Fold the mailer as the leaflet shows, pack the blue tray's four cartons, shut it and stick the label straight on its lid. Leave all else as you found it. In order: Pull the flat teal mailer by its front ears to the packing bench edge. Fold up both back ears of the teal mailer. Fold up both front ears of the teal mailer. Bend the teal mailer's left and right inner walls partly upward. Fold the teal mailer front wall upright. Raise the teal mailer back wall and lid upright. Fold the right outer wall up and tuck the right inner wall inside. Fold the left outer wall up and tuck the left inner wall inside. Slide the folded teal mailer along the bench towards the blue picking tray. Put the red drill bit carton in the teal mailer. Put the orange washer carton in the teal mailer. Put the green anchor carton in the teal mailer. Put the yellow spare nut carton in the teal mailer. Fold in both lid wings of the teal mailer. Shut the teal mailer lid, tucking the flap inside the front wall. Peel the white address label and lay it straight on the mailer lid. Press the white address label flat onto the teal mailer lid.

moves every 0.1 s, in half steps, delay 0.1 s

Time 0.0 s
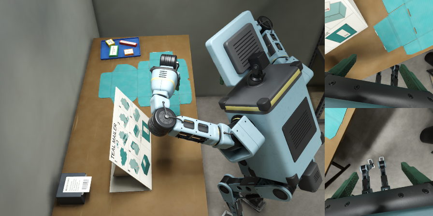C548 R578799574500600500566500576110e628758632 L497787531499600500566501575110e490748456

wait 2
B500497502
B500494505
B501491508
B501489510
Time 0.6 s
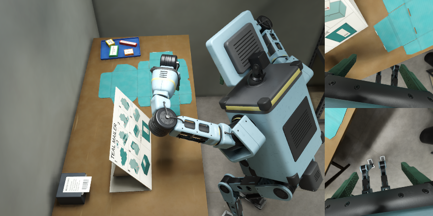C548 R578799575500600500565500576110e628758633 L498787531499600500565501576110e491748456

B501486512
B501483514
B501481516
B502479518
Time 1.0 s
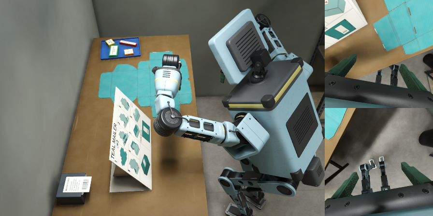C548 R579799578500600500562500579110e627758638 L500787531499600500562501578110e495748456

B502476520
B502474522
B502472524
B502470526
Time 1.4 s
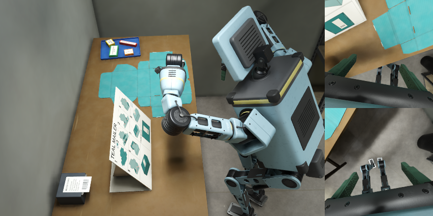C548 R579799583500600500558500582110e624758646 L504787532499600499558501582110e504748457

B503468527
B503466529
B503465530
B503463531
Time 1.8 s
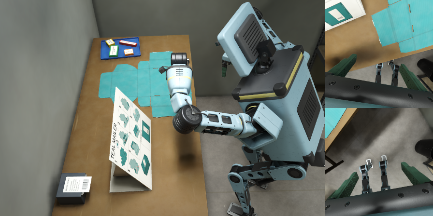C548 R580799592500600500550500587110e620758657 L510787534499600499550501587110e515748459

B503463532
B503462533
B504461533
B504460533
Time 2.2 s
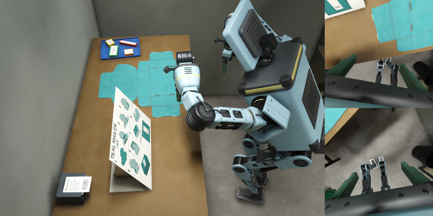C548 R581799601500600500541500591110e613758669 L516787536499600499541501591110e528748462

B503460534
B503459535
B504460534
B504460534
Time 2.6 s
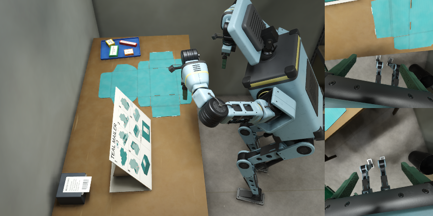C548 R580799610500600500532500595110e606758682 L522787539499600499532501595110e542748467

B503461534
B503461533
B503462532
B503463531
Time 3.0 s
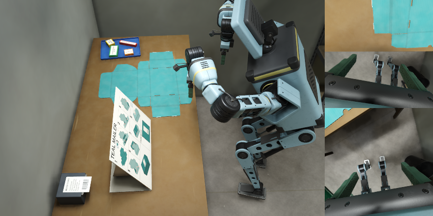C548 R578799620500600500522500598110e596758693 L528787543499600499522501598110e555748473

B503465530
B503466529
B503467528
B503469527
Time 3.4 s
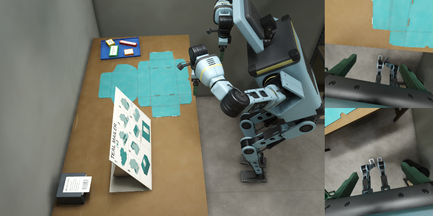C548 R576799628500600500513500599110e587758703 L533787547500600499513501599110e566748480

B503471525
B502473523
B502475521
B501478519
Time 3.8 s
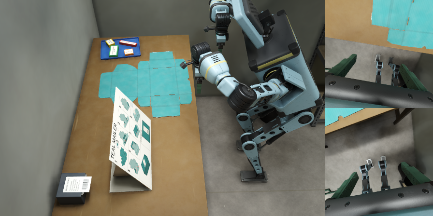C548 R573799634500600500506500600110e579758710 L536787550500600499506501600110e575748486

B501480517
B501483515
B501485513
B501487510
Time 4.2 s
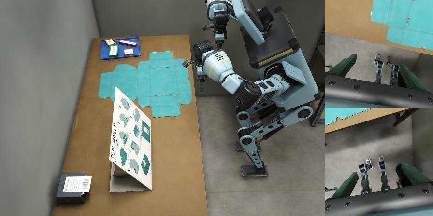C548 R572799638500600500501500600110e573758715 L539787553500600499501501600110e581748491

B501490508
B501493506
hold
B500499501
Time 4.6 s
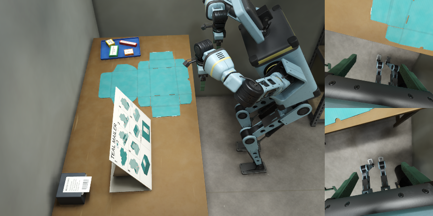C548 R570799640500600500498500600110e570758717 L539787554500600499499501600110e583748493

hold
hold
hold
hold
R476512511 L492516500
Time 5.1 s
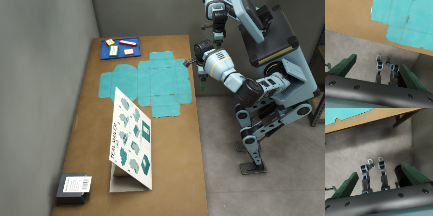C548 R570799640500600500498500600110e570758717 L540787554500600499499501600110e584748493

R447524523500500500460 L482536500500500500460
R423536534500498500460 L472554499500498500460
R409544540500498500460e509536526 L468562499500498500460
R403546544500498500460 L468564499502498500460
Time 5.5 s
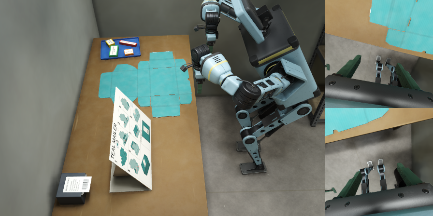C548 R558805645500600500497500600083e570763720 L535796554500600499498501600081e582751493

R401546544500498500460 L468566499502498500460
R401546544500500502460 L466568499500498500460e482524510
R401546544502500502460 L466566501500498500460
R401546544500498502468 L466566499500498500469
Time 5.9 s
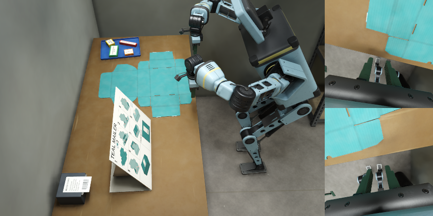C548 R537815654501600500497500600025e571771724 L528810553500600499496501600024e578757495

R405544542e490516490 L468564497
R419538534 L474554499
R441524525 L482536502502500502500
R470512513502498502500 L490518500
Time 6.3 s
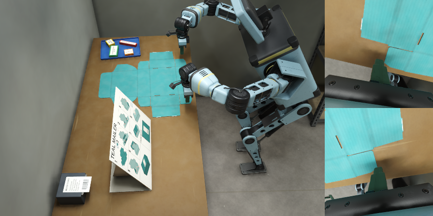C548 R518824662501600499496501600000e569775722 L522823553501600500496501600000e574763497

hold
R500500498 L500500500
hold
R500504500 L500504500
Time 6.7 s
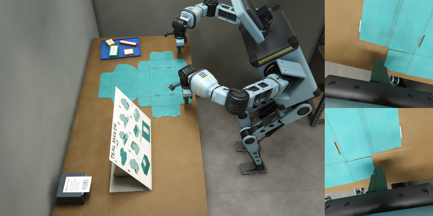C548 R516825663500600500495500600000e569776721 L521824553500600500496500600000e573764497

R500516506 L502518500
R500528510 L504536502
R498536508 L502542502
R500536504 L500538502
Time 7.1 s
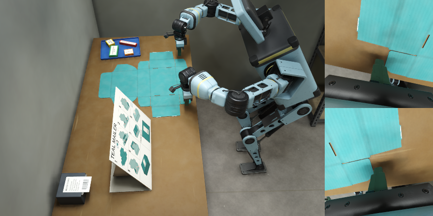C548 R516829665500600500495500600000e569778722 L522829554500600500496500600000e573766497

R500532502 L500532500e496506504
R500522500 L500524500
R500518500 L500520500
hold
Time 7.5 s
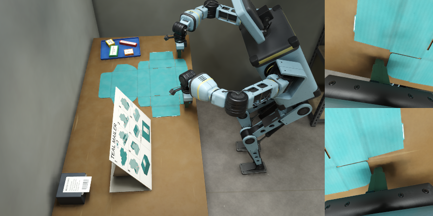C548 R516833665499600500495500600000e569780722 L522833554499600500496500600000e573768497

hold
R500508496 L500510504
R500502492 L500502510
R500500482 L500500518
R501498476 L499500522
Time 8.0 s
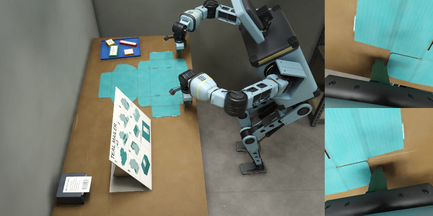C548 R516833665500600500495500600000e569780722 L522833554500600500496500600000e572767498

L500498514
R500494494 L500494506
R500484494498500500500 L500484506
R500474492 L500472506
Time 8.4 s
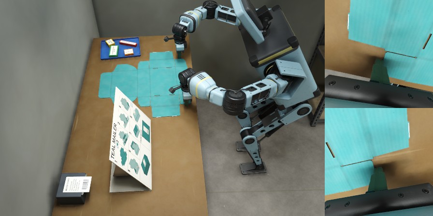C548 R516833662500600501495499600000e568780720 L521833557500600499495501600000e571767499

R500470490 L500468510502500500500
R502470488 L500470512
R508480490 L506480510
R518490490 L516490506
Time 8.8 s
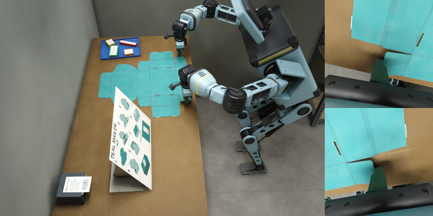C548 R516827661500600501496499600000e567778720 L521827557500600499495501600000e571765500

R534496493498500500500 L530496503
R548496491498502500500 L542496503502502500500
R562498492e519494524 L554498501
R574500492498502500500e523496529 L564498500502504500500
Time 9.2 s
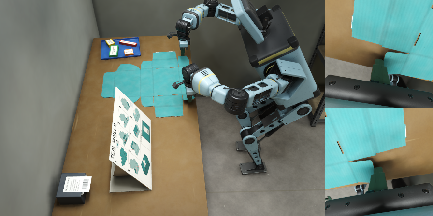C548 R521826661500600501496499600000e569777722 L526826558500600499495501600000e573764497

R582500490498502500500e525500531 L572500500
R586500490e525498529 L574500498502504498500
R582500490498502498500 L572498500
R578502492 L568500500
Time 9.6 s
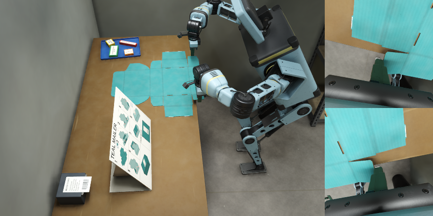C548 R539825660499600501498499600000e575776729 L541825557500600500498500600000e579764491

R568502492498502498500 L562502500500502500500
R556500495 L550498497500504500500e518494486
R540500499500502500500 L534498497
R524496497500502500500 L522496501
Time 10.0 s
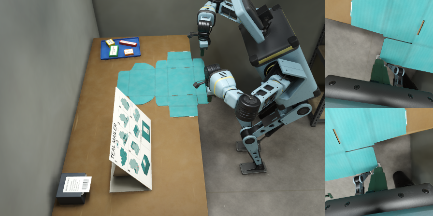C548 R553826658500600500499500600000e578777732 L554825557499600500500500600000e584763486

R510476482 L510476516
R503460474e481474478 L503462524
R500476498e500480498 L500478502
R501508530 L499508470
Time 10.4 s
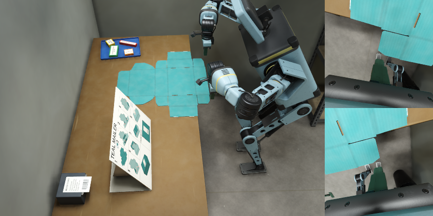C548 R557821655500600500500500600000e577774730 L557821559500600500500500600000e583761487

R501538542 L499536458
R501554536 L501552464
R500548516 L500550486
R500534496 L500536506
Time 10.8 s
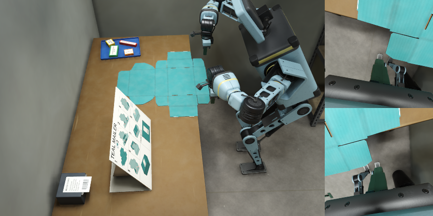C548 R557827662500600500500500600000e582777736 L557827553500600500500500600000e588765482

R500514484 L500512516
R498492480 L500492520
R499470478 L499470522e490476514
R499456476 L501456524
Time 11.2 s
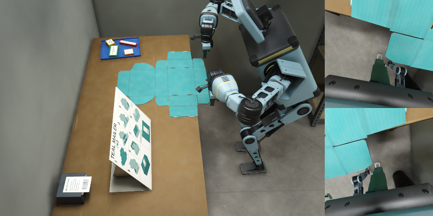C548 R557831660500600500500500600000e580779734 L557831554500600500500500600000e585766484

R501452472e479472477 L501452528
R501456466e475472471 L499458534
R499468458e471476467 L499468540
R499480454 L501478546
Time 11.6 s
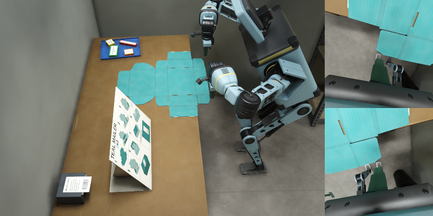C548 R557821654500600500500500600000e575774729 L557821561500600500500500600000e582760489

R499490450 L501490552
R499498444 L501500556
R497506444 L501506556
R499512448 L501510552e471490547
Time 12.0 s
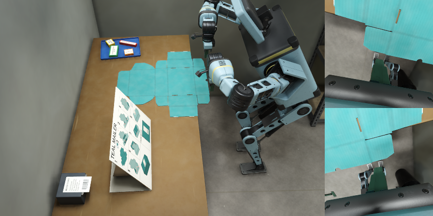C548 R557818643500600500500500600000e568771720 L557818572500600500500500600000e575757498

R499520452 L501520548
R499528456 L501530546
R499538462 L501538538
R499542472 L501540528
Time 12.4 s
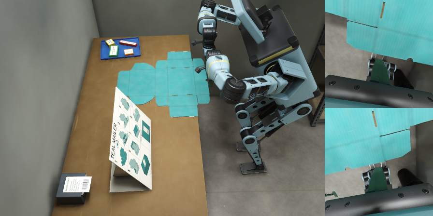C548 R557822632500600500500500600000e562773710 L557822583500600500500500600000e569757508

R500538482e492514488 L500536518
R500530490 L500532510
R500524496 L500526504
R500510500 L500510500
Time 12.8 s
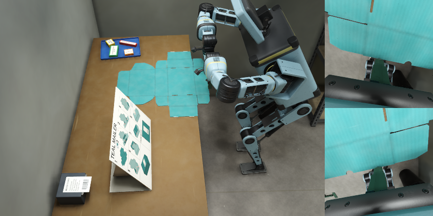C548 R557830628500600500500500600000e560776706 L557830587500600500500500600000e565761512

R500462506 L500460492
R500412516 L500412482e524454481
R499394540500500508500 L497396460500500506500e541444459
R490404562500500514500 L488404438500500514500e554456439
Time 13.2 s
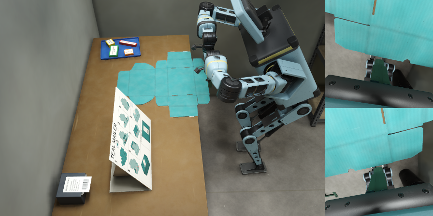C548 R557823629500600500500500600000e561773707 L557823585500600500500500600000e567757510

R464436573500500516500 L462434429500500516500e550482437
R432464574502500516500 L430464426500500516500e539502445
R406494570502500516500 L404496432500500516500e525518457
R396514563502500516500 L393514439500500518500e513526470
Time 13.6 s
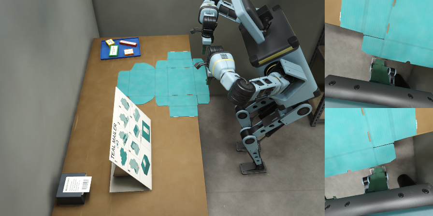C548 R549808644488599499500501600000e569766720 L549808571489599500500500600000e578752497

R392524561502500518500 L389524443500500518500e504530480
R393526555500500518500 L389526447500500518500e498526490
R391536543500500518500 L391538459500500518500e490526500
R389548531502500518500 L389548471500500518500
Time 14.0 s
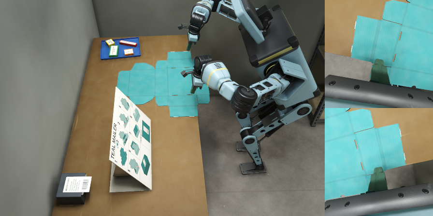C548 R526812656476597500500501600000e573771726 L526812558477597500500500600000e579758493

R389560523502500518500 L388558479500500518500
R400562518500500518500 L398562483500500518500
R432562510500500512500 L430562490500500512500
R466556505 L466558497502500506500
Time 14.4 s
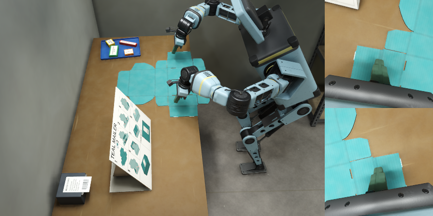C548 R506821662466594500500500600000e571777724 L506821553467594500500500600000e574765496

R488542500e498512498 L488544502
R498528498 L498528502
R500514498 L500514502e498498504
Le498500502
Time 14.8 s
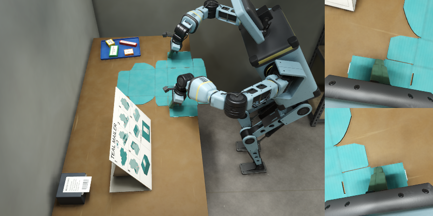C548 R499831663462593500500500600000e570781723 L499831552462593501500500600000e572770497

hold
hold
R500494498 L500494502
R492476496 L494476502
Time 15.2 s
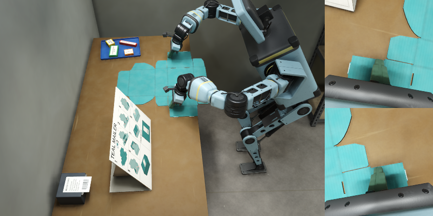C548 R499831663462592500500500600000e570780723 L499831552462592500500500600000e572769497

R454476495 L458476501500498500500
R424498494500498500500 L428498498
R440524495 L442524499
R474534497 L476536499
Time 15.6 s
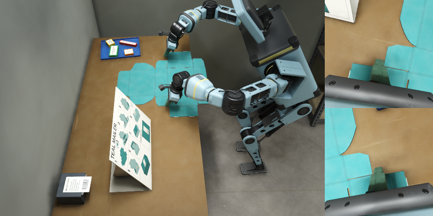C548 R490828662463593500500500600000e566779718 L491828551463593500499500600000e569769502

R500522500 L500522500
R502510500 L504510500
hold
hold
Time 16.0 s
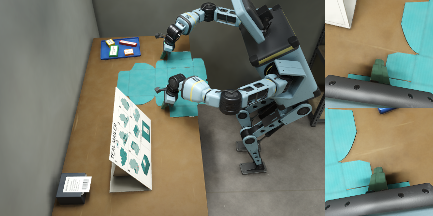C548 R487832662462592499499500600000e565781716 L488832551462592500500500600000e568772503

R502504498 L502506502
R500500494 L502502506
R500498484 L502500514
R501498478 L502500520
R500498488 L500498514
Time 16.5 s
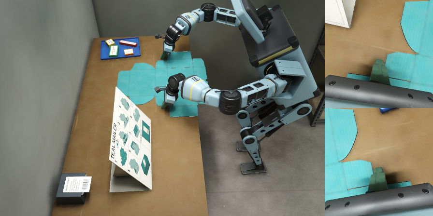C548 R487832660463593500499500600000e564781715 L488832552463593500499500600000e567771504

R500494496 L500494508e498488504
R500484496 L500484506
R500472492 L502472508
R500460486 L502460512
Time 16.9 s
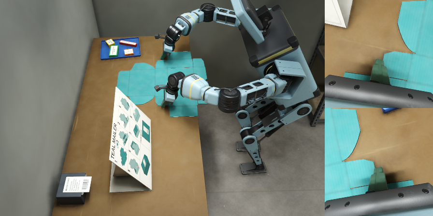C548 R487831659463593500500500600000e564781714 L488831554463593499499500600000e567770505

R500456480 L502452520
R501454472 L501454528
R501462472 L499462528
R500484496 L500484504
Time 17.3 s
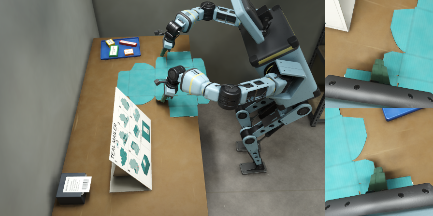C548 R487822656463593500500500600000e563777711 L488821557463593499499500600000e566766507

R499514526 L499510474
R501538540 L499536460
R501552536 L501552466
R500548516 L500550484
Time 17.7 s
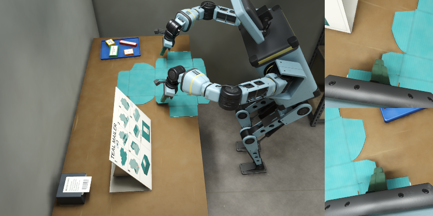C548 R487823659463593500499500600000e564778714 L488823554463593500499500600000e567767505

R500536496 L500536504
R500514484 L500514516
R500494480 L502492520
R499468478 L501470522
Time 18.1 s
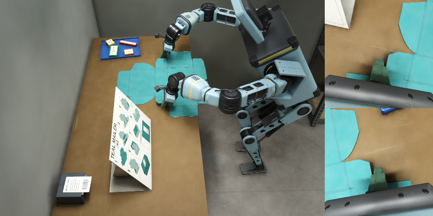C548 R487831660463593499499500600000e564781714 L488830553463593500500500600000e567771505

R501456476 L501456524
R501452468 L499452532
R501458460 L499458538
R499468456 L501468544e489478530
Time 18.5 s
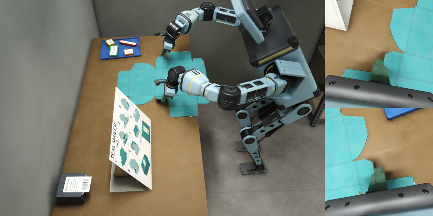C548 R487824656463593500500500600000e562777711 L488823557463593500499500600000e566767508

R499480452 L501480548e487482534
R499492446 L501492556e485492538
R499500442 L501498558e483496542
R499504442 L501504558
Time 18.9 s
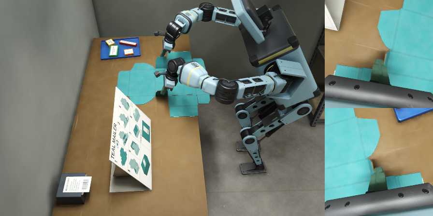C548 R487817645463593500499500600000e559775704 L488817568463593500499500600000e563764514

R499510446 L499510554
R499522452 L501522550
R499532456 L501532546
R499538462 L499540538
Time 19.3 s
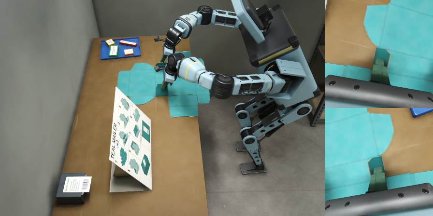C548 R487819634463593500499500600000e556775695 L488819579463593500499500600000e560764523

R499540472 L499542528
R498538482 L500538516
R500532490 L500532508
R500522496 L500520504
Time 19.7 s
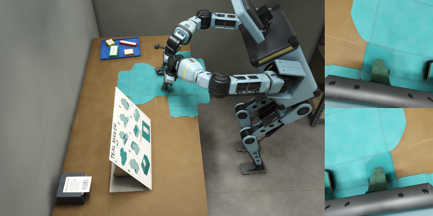C548 R487828627463593500499500600000e555779690 L488828586463593500499500600000e558768528

R500506500 L500504500
R500466506 L500466494
R502422516 L500424484502500498500
R507396536492500494500 L507396464506502492500
